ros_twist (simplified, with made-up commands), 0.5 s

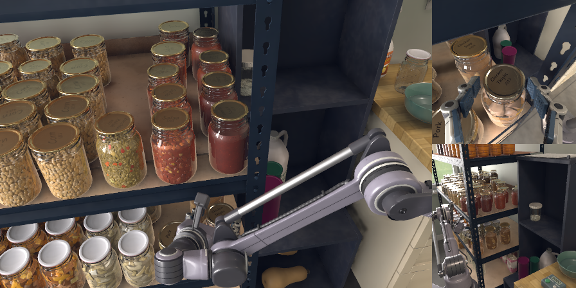R 479 268 173, 35 -82 -46, -92 -39 -2, 78. Camera 76 640 830, 58 -53 -62, -68 -73 -2

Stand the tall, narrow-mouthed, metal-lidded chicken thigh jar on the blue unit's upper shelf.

twist: {linear: {x: 0.008, y: -0.017, z: -0.011}, angular: {x: -0.04, y: -0.01, z: -0.01}}
gripper: {position: 0.078}
